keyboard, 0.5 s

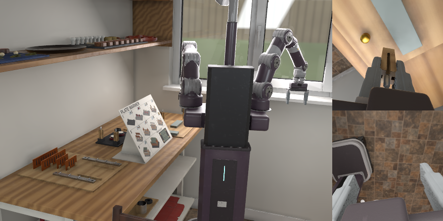R 808 482 2064, 0 100 0, 100 0 -10, 94. L 140 609 2287, 1 100 0, -47 0 88, 21. Base. Camera 717, 1 26 97, 100 -2 0

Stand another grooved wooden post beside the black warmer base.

L> a109 r6 s49 q10 x9
